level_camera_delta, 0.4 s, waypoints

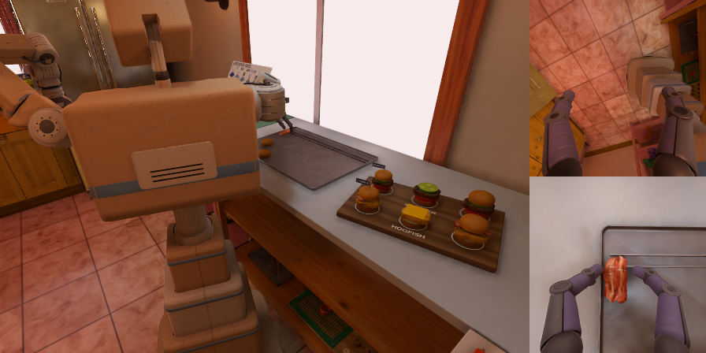R 88 541 1472, 41 87 28, 57 0 -82, 43, tips 0 -30 146, 0 29 146. L -706 362 994, 0 100 0, 97 0 26, 126, tips 0 75 146, 0 -74 147. Base. Camera 572, -3 49 87, 100 5 0

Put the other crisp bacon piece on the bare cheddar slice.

R509503486500502500501t500501500i500500500 L499500500500500500500 B500500500
